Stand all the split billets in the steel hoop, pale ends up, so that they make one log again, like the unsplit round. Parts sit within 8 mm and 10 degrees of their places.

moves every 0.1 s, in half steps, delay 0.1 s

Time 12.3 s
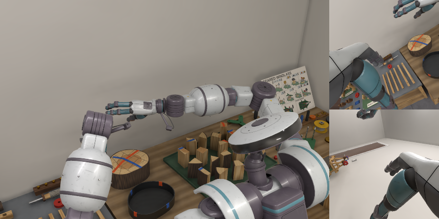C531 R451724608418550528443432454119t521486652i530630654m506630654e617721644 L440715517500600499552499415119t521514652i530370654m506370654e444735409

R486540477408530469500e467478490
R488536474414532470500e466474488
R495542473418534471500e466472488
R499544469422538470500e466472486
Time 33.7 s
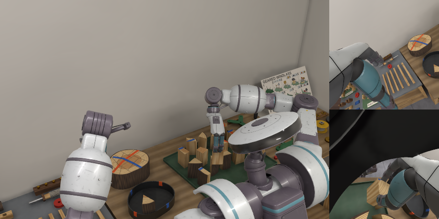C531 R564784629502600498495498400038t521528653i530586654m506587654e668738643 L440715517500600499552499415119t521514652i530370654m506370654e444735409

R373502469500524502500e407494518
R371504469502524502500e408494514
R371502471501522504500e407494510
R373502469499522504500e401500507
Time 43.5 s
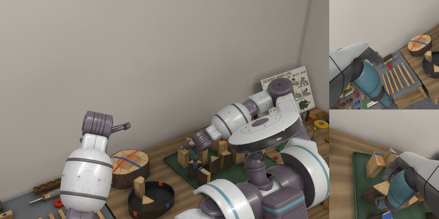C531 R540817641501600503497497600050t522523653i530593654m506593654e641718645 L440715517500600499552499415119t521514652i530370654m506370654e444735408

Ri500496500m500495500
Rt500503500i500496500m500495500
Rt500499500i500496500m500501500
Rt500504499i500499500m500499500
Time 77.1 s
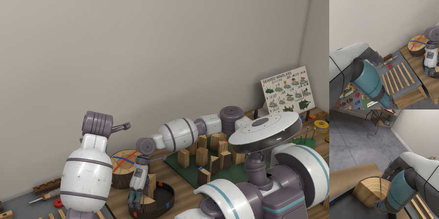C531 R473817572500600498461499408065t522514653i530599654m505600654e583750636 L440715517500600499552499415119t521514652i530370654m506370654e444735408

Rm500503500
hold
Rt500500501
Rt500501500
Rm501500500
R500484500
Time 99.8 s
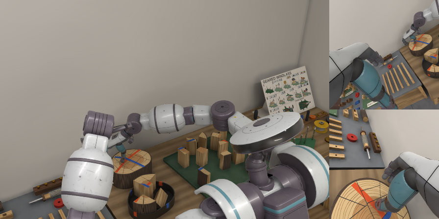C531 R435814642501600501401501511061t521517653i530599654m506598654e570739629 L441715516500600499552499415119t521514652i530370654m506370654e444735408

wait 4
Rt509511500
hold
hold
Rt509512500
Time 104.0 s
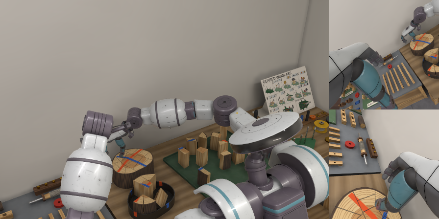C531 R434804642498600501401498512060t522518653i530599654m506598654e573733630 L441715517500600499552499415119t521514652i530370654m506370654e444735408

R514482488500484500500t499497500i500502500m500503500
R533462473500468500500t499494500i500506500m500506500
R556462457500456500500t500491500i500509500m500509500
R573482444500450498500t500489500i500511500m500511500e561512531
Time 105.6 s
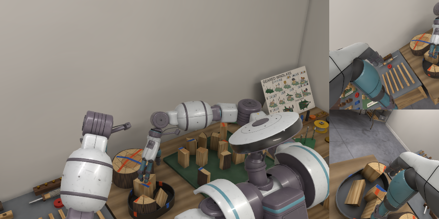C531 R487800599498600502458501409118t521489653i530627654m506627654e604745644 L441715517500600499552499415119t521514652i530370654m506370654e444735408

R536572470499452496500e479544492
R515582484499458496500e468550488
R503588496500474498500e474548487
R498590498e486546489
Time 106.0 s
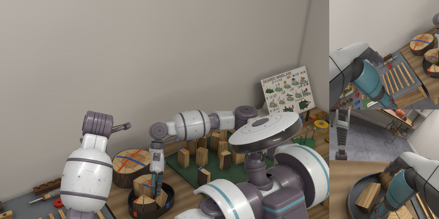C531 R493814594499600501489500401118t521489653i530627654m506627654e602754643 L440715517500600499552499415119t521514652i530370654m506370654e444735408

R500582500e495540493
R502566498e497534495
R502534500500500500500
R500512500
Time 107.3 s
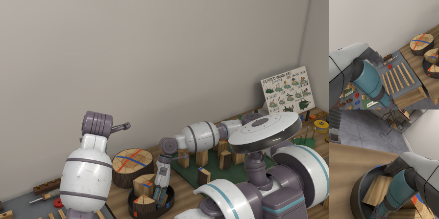C531 R496832592481598506478502403118t521489653i530627654m506627654e612765644 L441715517500600499552499415119t521514652i530370654m506370654e444735408

R494530499e514516499
R492522501500500502500
hold
hold
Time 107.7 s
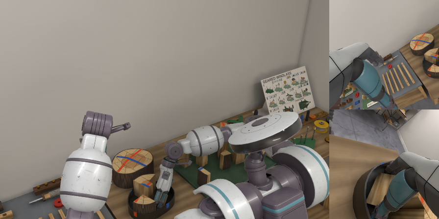C531 R495837592475597507474501403118t521489653i530627654m506627654e618769644 L440716517501600499552499415119t521514652i530370654m506370654e444735408

hold
hold
hold
Rt500505500i500497500m500496500
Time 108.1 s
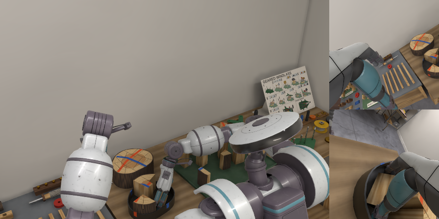C531 R496836592475597508474501403118t521489653i530627654m506627654e618768644 L441715517500600499552499415119t521514652i530370654m506370654e444735408

Rt500507500i500496500m500495500
Rt500506500i500496500m500495500
R500500500t500506500i500496500m500495500
Rt500506500i500495500m500495500
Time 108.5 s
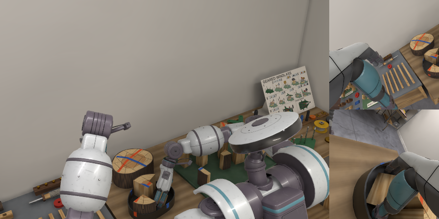C531 R495836592475597508474501403106t522496653i530622655m506622654e618768644 L440715517500600499552499415119t521514652i530370654m506370654e444735408

Rt500507500m500495500
Rt500507500i500496500m500495500
Rt500502500i501500500m500499500
Rt500508501i500495501m500497500
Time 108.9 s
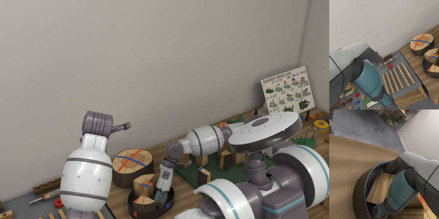C531 R495836592475597507474501403097t522501653i530618655m506618654e618768644 L440715517500600499552499415119t521514652i530370654m506370654e444735408

Rt500516501i500491501m500495500
Rt500521501i499487501m500493500
hold
R500482500m500492500
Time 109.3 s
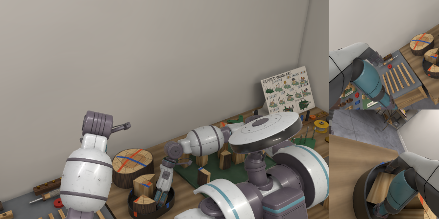C531 R495836592475597508474501403095t522502653i530617655m506618654e618768644 L440715517500600499552499415119t521514652i530370654m506370654e444735408

R500450500i500488501
R500418500e503456509
R500402500e501448508
R500394500e501444508
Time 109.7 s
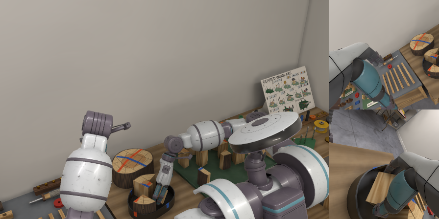C531 R495825593475596508474501403095t522502653i530617655m506618654e618764645 L440715517500600499552499415119t521514652i530370654m506370654e444735408

R502396500e499448506
R500402502498504498500e499448506
R497412506498510498500e501452504
R495426515496522497500e509454504
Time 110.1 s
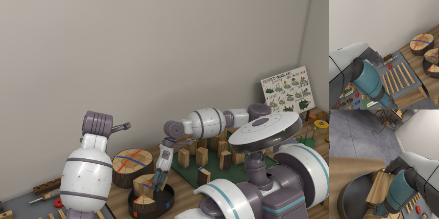C531 R495806593475597508473501404095t522502653i530617655m506618654e618753646 L440715517500600499552499415119t521514652i530370654m506370654e444735408

R490438531495540495500e520452504
R483456552493556495500e524456504
R475474571493566495500e526456503
R473490585493572495500e522458502
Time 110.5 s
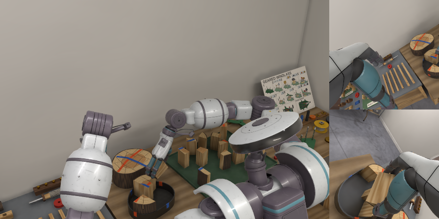C531 R493792601482598511444499417095t521502653i530617655m506618654e621743647 L440716517500600499552499415119t521514652i530370654m506370654e444735408

R470492590497574495500e516450499
R472502588499574496500e507452497
R470498588502572498500
R472504588504572499500
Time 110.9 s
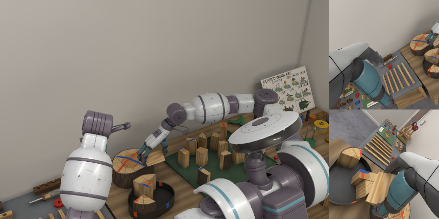C531 R487791619493599515410500457095t521502653i530617655m506618654e624733647 L440715517500600499552499415119t521514652i530370654m506370654e444735408

R470504588506574499500
R473514583508572499500e469468492
R475530573510566502500
R480546553510554502500
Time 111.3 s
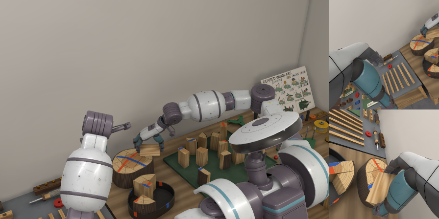C531 R482793637503598519400502507095t521502653i530617655m506618654e619726646 L440715517500600499552499415119t521514652i530370654m506370654e444735408

R488558532510538502500
R495566515506522499500e476528500
R499568506e484530501
R500554502502502500500e492524501
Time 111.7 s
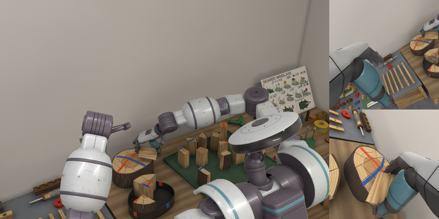C531 R480805643508597521405501532095t521502653i530617655m506618654e613729645 L440716517500600499552499415119t521514652i530370654m506370654e444735408

R500536500
R500518498
R502514498
R500506500502500500500
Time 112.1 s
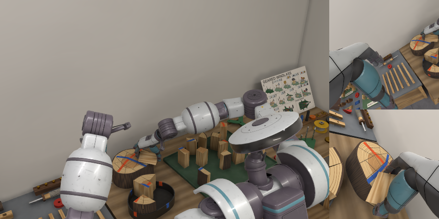C531 R480811643508597522405500532095t521502653i530617655m506618654e611733645 L440715517500600499552499415119t521514652i530370654m506370654e444735408

R500504500
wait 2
R500502500t501515500i500491501m500495500
Rt500505500i500497500m500498500
Rt500499500i500501500m500501500
hold
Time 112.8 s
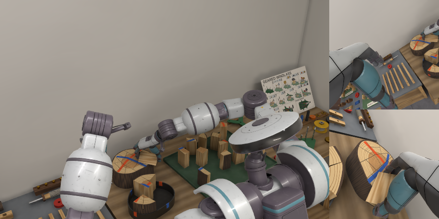C531 R480812643508597523405500532096t521502653i530618654m506618654e611734645 L440715517500600499552499415119t521514652i530370654m506370654e444735408

Rt500499500i500501500m500501500
Ri500501500m500501500
Rt500498500i500503500m500503500
Rt500491500i500505500m500506500
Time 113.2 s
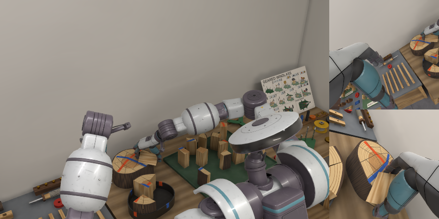C531 R480812643508597522405500532099t521500653i530620654m506620654e611734645 L440715517500600499552499415119t521514652i530370654m506370654e444735408

Rt500490500i500505501m500509500
Rt500490499i500504500m500508500
Ri500505499
Ri500503499m500501500
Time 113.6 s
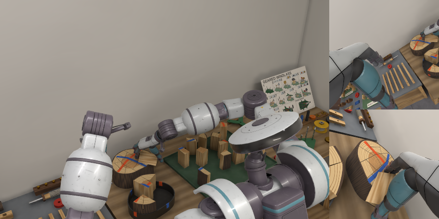C531 R480812643508597522405500532119t521488652i530627654m506629654e611734645 L440715517500600499552499415119t521514652i530370654m506370654e444735408

hold
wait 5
R500494500
R500462500
R500428500e507458497
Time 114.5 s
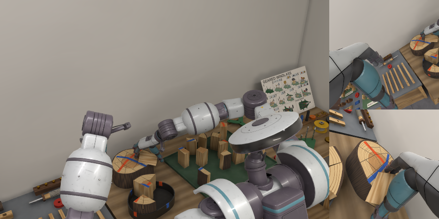C531 R480811643508597522405500532119t521487652i530629654m506629654e611734645 L440715517500600499552499415119t521514652i530370654m506370654e444735408

R500414500e507448495
R502426498
R500456498
hold
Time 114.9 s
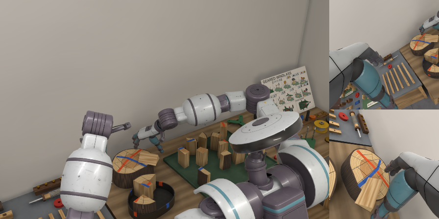C531 R480795643507597523405500532119t521487652i530629654m506629654e613725644 L440715517500600499552499415119t521514652i530370654m506370654e444734408

R500500502
hold
hold
hold
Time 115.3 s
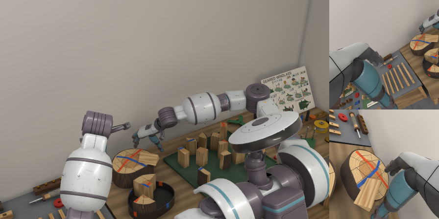C531 R480795644508597522405500532119t521487652i530629654m506629654e613725644 L440716517500600499552499415119t521514652i530370654m506370654e444735408

hold
R500500500
R500500500
hold
hold
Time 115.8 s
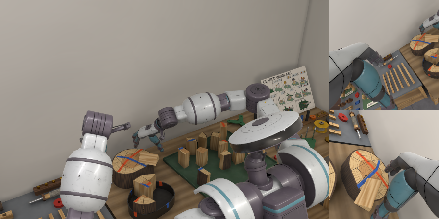C531 R480795643508597522405500532119t521487652i530629654m506629654e613725644 L440715517500600499552499415119t521514652i530370654m506370654e444735408

hold
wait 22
R509498497502512513500t500505501i500496501m500499500
R517500495503524527500t500508501i500492501m500495500
R528502493505536540500t500511501i500489501m500492500
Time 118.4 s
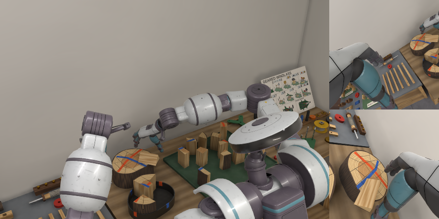C531 R481794643503597523407494537118t521490653i530627654m506629654e614725645 L440716517501600499552499415119t521514652i530370654m506370654e444734408

R534502494504542547500t500511500i500489500m500490500
R536502492501548553500t500511500i500490500m500489500e553572511
R536504492496548556500t500511500i500490500m500489500e547580508
R534504490494548558500t500511500i500489500m500489500e540588505
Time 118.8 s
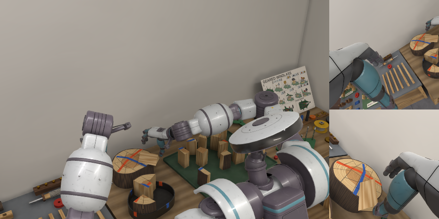C531 R487795642478594527430465562091t521504653i530613655m506617654e625736647 L441715517500600499552499415119t521514652i530370654m506370654e444735408

R534502492489546559500t500512500i500489500m500489500e527594497
R534502492486544558500t500511500i500489500m500488500e523594494
R534506492481542560500t500510500i500489500m500488500e518594489
R534512492479540559500t500507500i500495500m500489500e515596486
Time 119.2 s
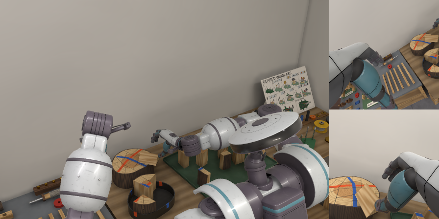C531 R493794640450581531472451583063t521517653i530599655m506603654e633755647 L440715517500600499552499415119t521514652i530370654m506370654e444735408

R532512493477538561500t500501500i500496500m500495500e514598480
R529522495471536560500t500502500i500498500m500496500e512598478
R523526496469532561500t500500499i500497500m500499500e511596472
R518534499467530561500t500507499i500494499m500497499e512596468
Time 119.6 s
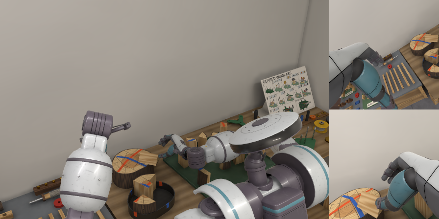C531 R498796639428560533514465593053t521521653i530594655m506594654e636774644 L440715517500600499552499415119t521514652i530370654m506370654e444735408

R512534500465526561500t500501500i500500499m500499500e513594464
R510538500463520560500i500501500e517590462
R506538499463516558500e521584461
R504530499469512549500
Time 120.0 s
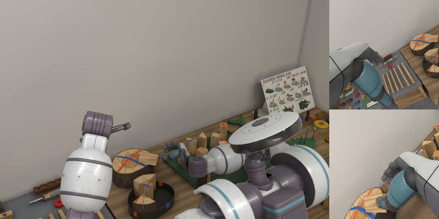C531 R500801638414538534536496593048t521524653i530592654m506593654e640793637 L440715517500600499552499415119t521514652i530370654m506370654e444735408

R502520500475508538500e520576455
R502518498478504531500e522600435
R502520500481502529500e521618414
R502520500480502531500e518624400
